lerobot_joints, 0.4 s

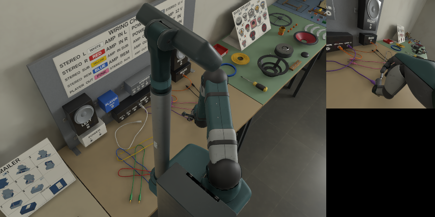R joints -46 64 110 -43 36, 424 428 87, -6 46 -89, 95 31 10, 11, tips 17 29 107, 17 66 108, 7 44 74. Torso joints 803. Base. Camera -379 -156 1326, 45 45 -77, 71 -71 0
{"j1.pos": -46.4, "j2.pos": 63.9, "j3.pos": 110.1, "j4.pos": -43.4, "j5.pos": 36.1, "grip.pos": 12, "thumb_x.pos": 17.5, "thumb_y.pos": 28.6, "thumb_z.pos": 106.5, "index_x.pos": 17.5, "index_y.pos": 65.5, "index_z.pos": 107.7, "middle_x.pos": 6.6, "middle_y.pos": 43.9, "middle_z.pos": 74.3, "t1.pos": 803.2, "forward.pos": 0.0, "left.pos": 0.0, "turn_left.pos": 0.0}

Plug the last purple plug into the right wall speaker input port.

{"j1.pos": -43.6, "j2.pos": 70.7, "j3.pos": 105.7, "j4.pos": -47.5, "j5.pos": 33.5, "grip.pos": 12, "thumb_x.pos": 17.4, "thumb_y.pos": 28.5, "thumb_z.pos": 105.9, "index_x.pos": 17.5, "index_y.pos": 65.3, "index_z.pos": 107.6, "middle_x.pos": 6.6, "middle_y.pos": 44.0, "middle_z.pos": 74.4, "t1.pos": 803.2, "forward.pos": 0.0, "left.pos": 0.0, "turn_left.pos": 0.0}
